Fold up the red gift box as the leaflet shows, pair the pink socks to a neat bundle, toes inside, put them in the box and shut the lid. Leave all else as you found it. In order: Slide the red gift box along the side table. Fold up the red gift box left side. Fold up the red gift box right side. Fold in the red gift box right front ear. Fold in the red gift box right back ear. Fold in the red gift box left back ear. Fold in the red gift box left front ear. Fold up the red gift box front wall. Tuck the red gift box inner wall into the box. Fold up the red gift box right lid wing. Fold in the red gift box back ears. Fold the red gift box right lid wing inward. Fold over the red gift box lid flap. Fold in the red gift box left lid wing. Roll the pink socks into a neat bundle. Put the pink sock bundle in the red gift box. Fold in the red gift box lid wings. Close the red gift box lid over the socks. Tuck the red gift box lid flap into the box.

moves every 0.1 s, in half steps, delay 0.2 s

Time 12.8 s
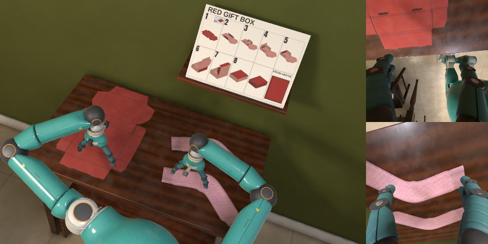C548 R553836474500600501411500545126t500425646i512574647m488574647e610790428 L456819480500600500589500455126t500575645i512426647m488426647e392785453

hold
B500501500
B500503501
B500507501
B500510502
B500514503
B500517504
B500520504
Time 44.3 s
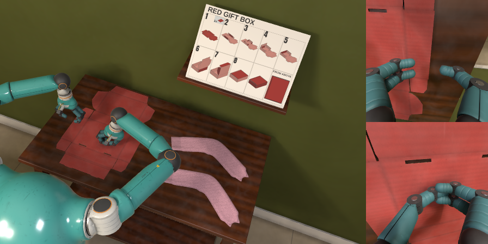C548 R465863527483598506407482531000t500530627i512521621m488521621e528808471 L418854553510599497406511533043t500531630i512471631m488471631e343804527

Rt500437528m500499487 L500504500i500497501m500497501
Rt500435528i500499487m500496486
L501504502
Rt500437528m500499487
Rt500435529i500496486m500496486 L502504501
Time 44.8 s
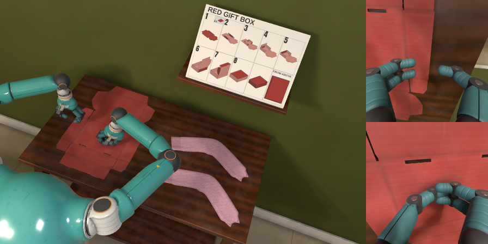C548 R465863527483598506407482531000t500530627i512521621m488521621e528808471 L418854552510599497406511533040t500529630i512472631m488472631e342805527

L500504500
Rt500437528i500499487m500499487 L500504500
Rt500435529i500496486m500496486 L499504502
L501504502
Rt500437528i500499487m500499487 L501504502
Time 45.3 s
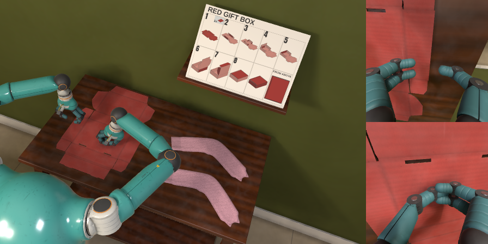C548 R465863527483598506407482531000t500530627i512521621m488521621e528808471 L418855552510599497406511533041t500530630i512472631m488472631e343805527

Rt500435528i500496486m500496486 L502504501
L500504500
Rt500437528i500499487m500499487
Rt500435529i500496486m500496486 L499504502
Rt500436529
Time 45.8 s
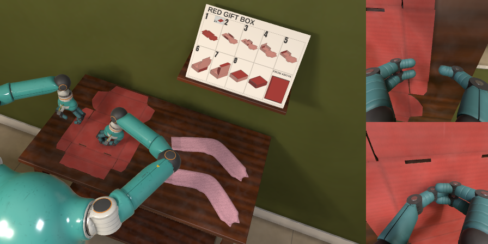C548 R465863527483598506407482531000t500530627i512521621m488521621e528808471 L418855552510599497406511533041t500530630i512472631m488472631e343805527

Rt500437528i500499487m500499487 L502504501
Rt500435528i500496486m500496486
Rt500436528 L502504501
Rt500438528i500499487m500499487
Rt500435529i500496486m500496486 L499504502
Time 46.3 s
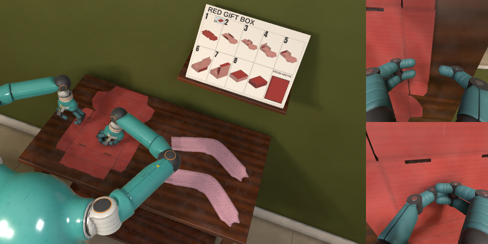C548 R465863527483598506407482531000t500530627i512521621m488521621e528808471 L419856552510599497406511533041t500530630i512472631m488472631e343806527

Rt500436529 L499504502
Rt500437528i500499487m500499487
Rt500435528i500496486m500496486 L502504501
Rt500436528
Rt500438528i500499487m500499487
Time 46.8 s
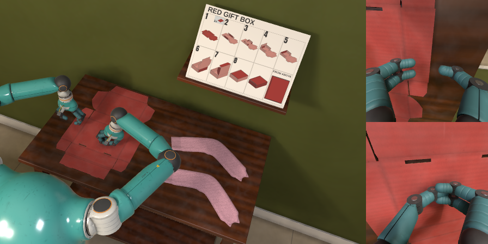C548 R465863527483598506407482531000t500530627i512521621m488521621e528808471 L419857552510599496406511533041t500530630i512472631m488472631e343806527

Rt500435529i500496486m500496486
Rt500436529
Rt500438528i500499487m500499487
Rt500435528i500496486m500496486
Rt500436528
Rt500438528i500499487m500499487 L501502502
Rt500435529i500496486m500496486 L504504501
Rt500436529 L506506500
Rt500438528i500499487m500499487 L507508498
Rt500435528i500496486m500496486 L506508500
Rt500436528 L506508500
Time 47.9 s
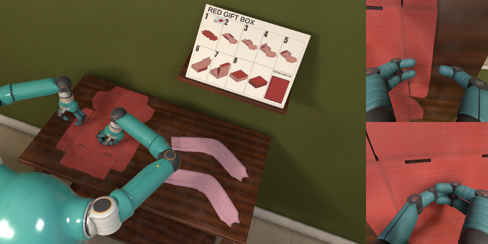C548 R465863527483598506407482531000t500530627i512521621m488521621e528808471 L420858552510599496406511533041t500530630i512472631m488472631e343806527

Rt500438528i500499487m500499487 L506508500
Rt500435529i500496486m500496486 L504508499499500498500
Rt500436529 L504508499
Rt500437528i500499487m500499487 L504508501
Rt500435528i500496486m500496486 L504510501
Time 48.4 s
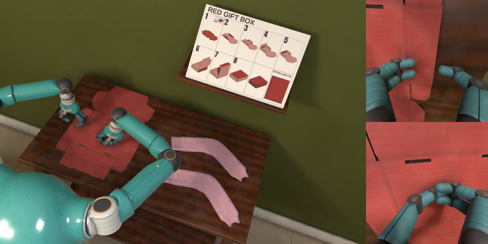C548 R465863527483598506407482532000t500530627i512521621m488521621e528808471 L421860552512599496406512532041t500530630i512472631m488472631e344808527

Rt500436528 L502510501
Rt500438528i500499487m500499487 L500510500
Rt500435529i500496486m500496486 L500510500
Rt500436529 L502510501
Rt500437528i500499487m500499487 L502508501
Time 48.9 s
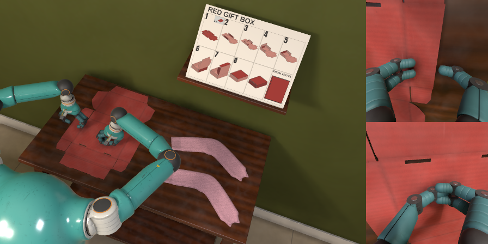C548 R465863527483598506407482532000t500530627i512521621m488521621e528808471 L421862551511599496406512532041t500530630i512472631m488472631e344809527

Rt500435528i500496486m500496486 L499500502
Rt500436528 L499500502
Rt500438528i500499487m500499487
Rt500435529i500496486m500496486 L502502501
Rt500436529
Rt500437528i500499487m500499487
Rt500435528i500496486m500496486
Rt500436528 L502502501
Rt500438528i500499487m500499487 L504502499
Rt500435529i500496486m500496486 L506502500
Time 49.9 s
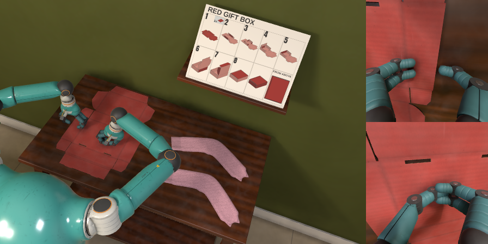C548 R465863527483598506407482531000t500530627i512521621m488521621e528808471 L422862551511599496406512532041t500530629i512472631m488472631e344809527

Rt500436529 L506502500
Rt500437528i500499487m500499487 L506502500t500499500
Rt500435528i500496486m500496486
Rt500436528 L504502501
Rt500438528i500499487m500499487 L506502500
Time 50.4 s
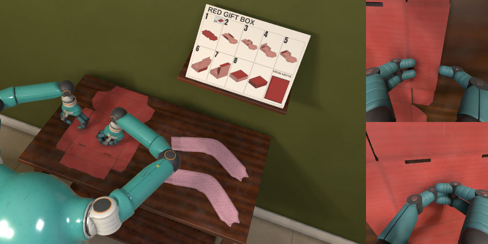C548 R465863527483598506407482531000t500530627i512521621m488521621e528808471 L423862551511599496406512533041t500530629i512472631m488472631e345809528

Rt500435529i500496486m500496486
Rt500436529 L506502500
Rt500437528m500499487 L506504500
Rt500435528i500499487m500496486 L506504500
Rt500436528i500496486 Lt500497500
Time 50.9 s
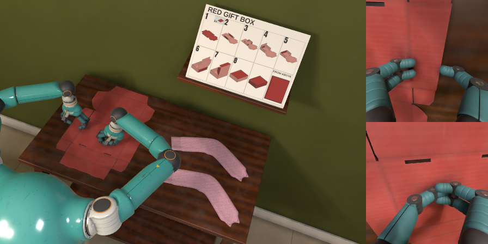C548 R465863527483598506407482532000t500530627i512521621m488521621e528808471 L423862551511599496406512532042t500531630i512472631m488472631e346809528

Rt500437528m500499487 Lt500496500
Rt500435529i500499487m500496486
Lt500495500
Rt500437528i500496486m500499487 L506504500
Rt500435529m500496486 Lt500494499
L509504498
Rt500437528m500499487 L509502498t500493499
Rt500435528i500499487m500496486
Ri500496486 L509500498t500492498
Rt500437528m500499487 L507498498
Rt500435528i500499487m500496486 L507498498
Ri500496486 L507498498t500492497
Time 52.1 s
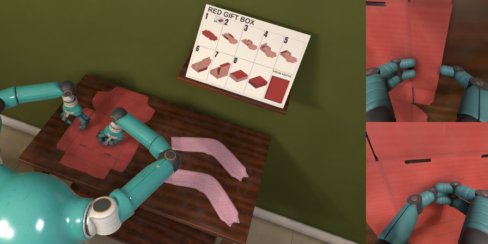C548 R465863527483598506407482532000t500530627i512521621m488521621e528808471 L424862551511599496406511532043t500532631i512472631m488472631e346809528

Rm500499487 L509496498t500492497
Ri500499487m500496486 Lt500491497
Ri500496486 Lt500491496
Rm500499487 L507498496
Ri500499487m500496486
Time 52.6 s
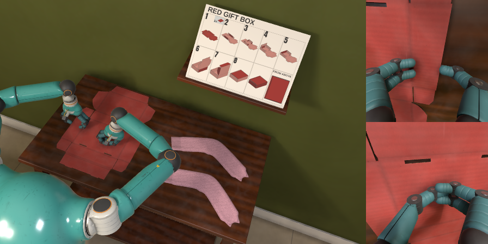C548 R465863527483598506407482532000t500530627i512521621m488521621e528808471 L424861551511599496406512532042t500531631i512472631m488472631e347809528

Lt500491496
Ri500496486m500499487
R500514500t500437528i500499487m500496486 L509498497500500500500
Rt500435529i500496486 L509496497501500502500t500491496
Rt500437528m500499487 L509496497501500502500
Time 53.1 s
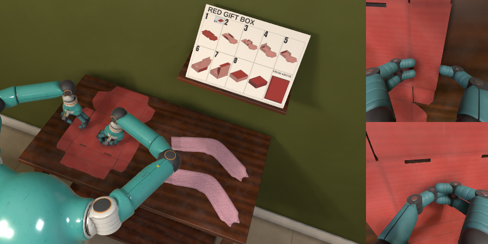C548 R465863527483598506407482532000t500530627i512521621m488521621e528808471 L424861551511599496406512532041t500530630i512472631m488472631e346809528

Rt500435529i500499486m500496486 L509494497501500504500
Rt500437528i500496486 L511494497500500506500t500491495
Rt500435528m500499486 L512492495502500507500
Rt500437528m500496486 L512492495502500507500
Rt500435528 L504494499504500507500t500501501
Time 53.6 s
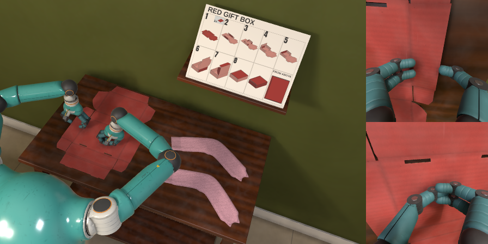C548 R465863527483598506407482532000t500530628i512521621m488521621e528808471 L424860551507600497406507532041t500530630i512472631m488472631e349808528

Rt500437528i500499486 L502494501504500507500t500506504
Rt500435528i500496486m500499486 L504494501502500509500t500507504
Rt500437528i500499486m500496486 L504496501502500509500t500505502
Rt500435529i500496486 L504496499502500507500
Rt500437528 L504494499502500507500
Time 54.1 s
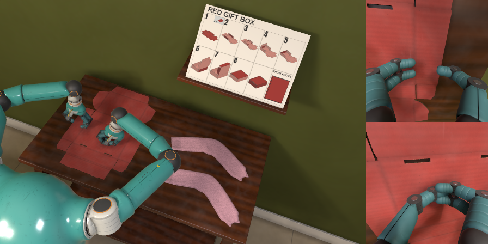C548 R465863527483598506407482532000t500530627i512521621m488521621e528808471 L425858550500600500405500533038t500527629i512472631m488472631e353806529

Rt500435529i500499486m500499486 L504494499502500509500
Rt500437528i500496486m500496486 L504496499503500509500
Rt500435528 L504496499503500509500
Rt500437528 L506496502502500507500
Rt500435528i500499486m500499486 L506496502502500507500
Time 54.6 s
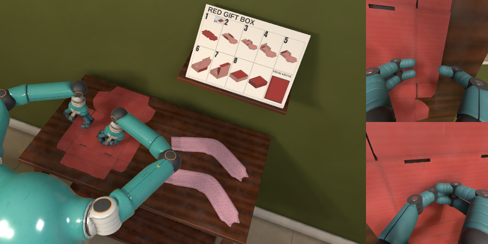C548 R465863527483598506407482531000t500530628i512521621m488521621e528808471 L426857550492600503406492533040t500529629i512472631m488472631e358805530

Rt500437528i500496486m500496486 L506496500502500507500
Rt500435528 L504496499502500509500
Rt500437528i500499487 L504498499502500509500
Rt500435528i500496486m500499486 L506500500502500507500
Rt500437528m500496486 L504498499503500505500e511488499
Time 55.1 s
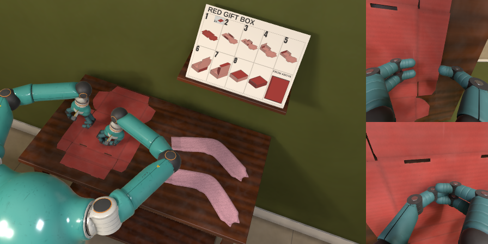C548 R465863527483598506407482531000t500530628i512521621m488521621e528808471 L427855549485599505407484532040t500529629i512472631m488472631e363803530

Rt500435528i500499486 Le509482498
Rt500437528i500496486 L502500501501500502500
Rt500435528
Rt500437528i500499486m500499486
Rt500435528i500496486m500496486
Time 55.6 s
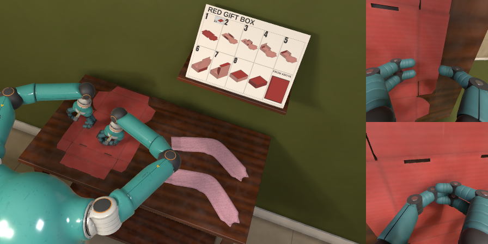C548 R465863527483598506407482532000t500530627i512521621m488521621e528808471 L428855549481598507407480532040t500529629i512472631m488472631e366801530

Rt500437528
R499514502t500435528 B499500500
R503514505t500437528 B497500500
R503514509t500435528m500499486 B494500500
R506514516t500437528i500499486m500496486 B492500500
R507514519t500435528i500496486 L500500500 B490500500
R508514523t500437528m500499486 B488500500
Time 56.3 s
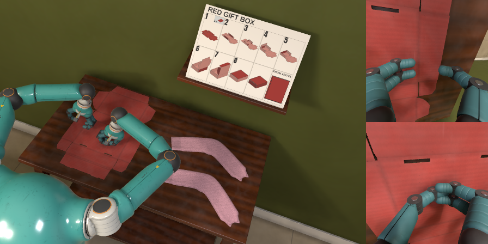C548 R465863527483598506407482532000t500530628i512521621m488521621e527808470 L428855548481598507408479532040t500529629i512472631m488472631e365801528

R509514526t500435528m500496486 B486500500
R510514528t500437528i500499486 B485500500
R510514528t500435528i500496486m500499486 B485500500
R510514528t500437528m500496486 B485500500
R510514528t500435528 B485500500
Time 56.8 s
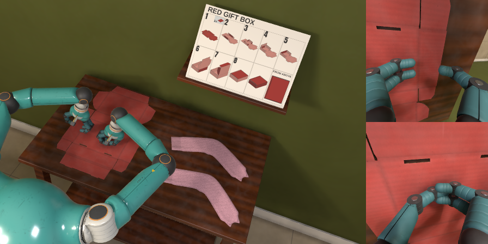C548 R465863527483598506407482532000t500530628i512521621m488521621e521809465 L425855541481598507408479532040t500529629i512472631m488472631e363801520

R511516526t500437528m500496486 B485500500
R521536521t500447518i500498495m500498496 B486500499
R522542517t500450515i500498498m500498499 B488500499
R523542513t500451515i500498500m500498500 B490500499
R522542509t500452515i500497500m500497500 B492500500
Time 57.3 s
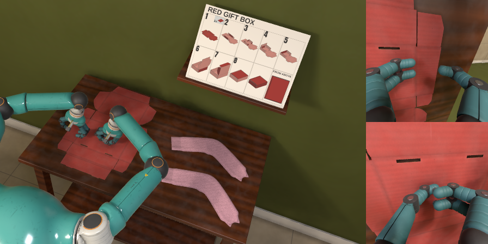C548 R463859528481598508407479531000t500515640i512517608m488517607e516808462 L423855534481598507407479532040t500529629i512472631m488472631e360801514

R522542504t500454514m500497500 B494500500
Rt500457513i500498500 B496500500
R516544496t500459513i500498501m500498501
R516542494t500463513
R517536493
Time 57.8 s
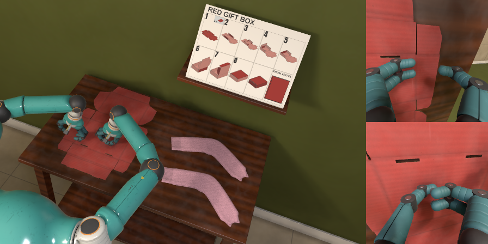C548 R463859528481598509407479531000t500510641i512513607m488513607e512808459 L421855530481598507407479532040t500529629i512472631m488472631e359801511

R517532493i500499500m500499500
R514528494i500499500m500499500
R509528497t500464513
R510524495t500463513
R510524495t500463513
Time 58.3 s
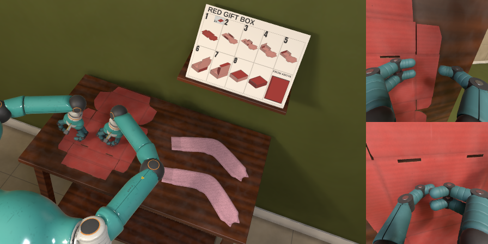C548 R464859528482598508407480531000t500507641i512512608m488512608e512808459 L422855530481598507408479532040t500529629i512472631m488472631e359801511

R510524495t500463512
hold
R511526493
R508524486
R503520476t500466511
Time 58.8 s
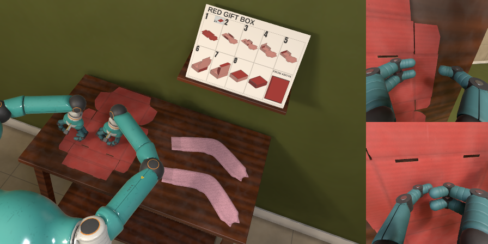C548 R463858528482598507407480531000t500502643i512511608m488512608e512807459 L422855530481598507407479532040t500529629i512472631m488472631e359801511

R496520463
R491520453
R488522448
R487522448t500473507
R485522447t500478506
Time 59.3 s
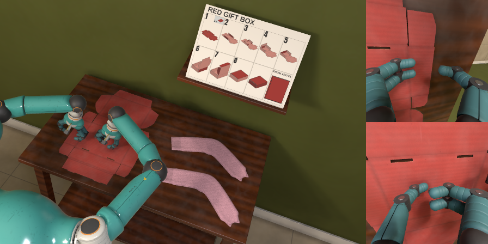C548 R462856521483598508407481532003t500492648i512511608m488512608e517806456 L422855530481598507408479532040t500529629i512472631m488472631e359801511

R485520447
R485520447t500482505
R484518449t500485504
R484516449t500487503
R484516449t500492502
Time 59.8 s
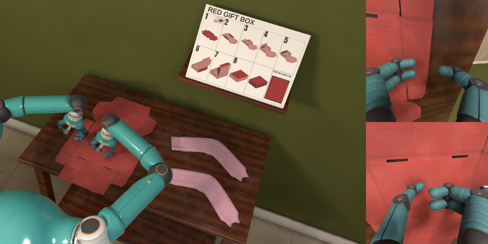C548 R458855510484598508407482531009t500486651i512511608m488512608e520806453 L422855530481598507408479532040t500529629i512472631m488472631e359801511

R484514449t500493502
R483512451t500497501
R483512451t500498501
R483510451t500501500
R483510453t500501500
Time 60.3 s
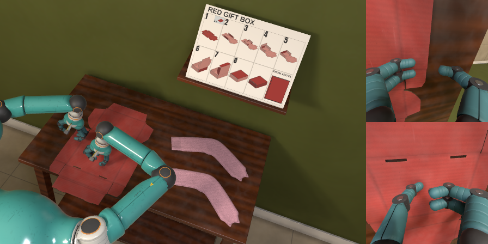C548 R454855498484599507407483531010t500484652i512511608m488512608e523806451 L422855530481598507408479532040t500529629i512472631m488472631e359801511

R482508455t500503500
R483508453t500504499
R484506456
R488506463t500504499
R491506474t500505498
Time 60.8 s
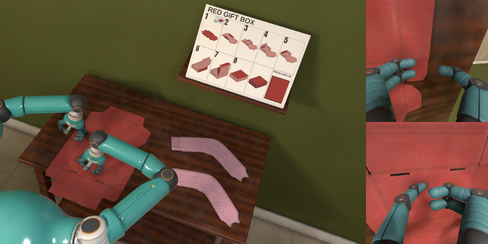C548 R450856486484599506407483532003t500492650i512511608m488512608e525806449 L422855530481598507408479532040t500529629i512472631m488472631e359801511

Rt500505498
Rt500504498
Rt500504498
Rt500502498
Rt500501499 L497500497
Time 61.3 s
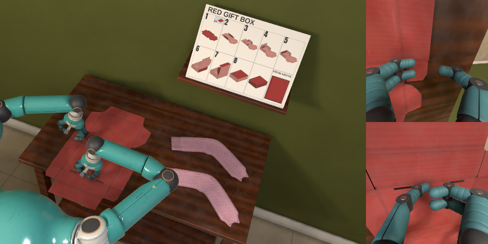C548 R448857481484599506407483532000t500498647i512511608m488512608e526807448 L422855530481598507408479532040t500529629i512472631m488472631e359801511

R502496507 L486498490498498493500
R508492515t500499500 L474494482496496486500
R511488524500502500500 L459492469494494479500
R514488531 L451492456492494472500
R514490536 L449494447490492470500
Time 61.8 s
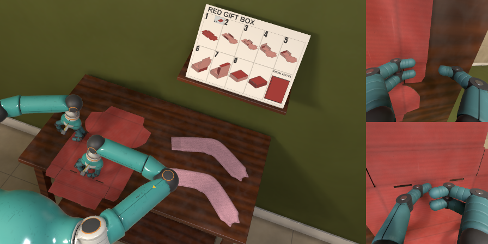C548 R449856482484599506407483532000t500501645i512511608m488512608e526807448 L419854528485599505406484531040t500529629i512472631m488472631e353801511

R514494536500502500500 L453496440488492471500
R514498536 L460500433487490473500
R516502536 L461504428487488473500
R514502538 L462506424487486473500e404492450
R514502538e494498506 L463506422487486475500e410480446
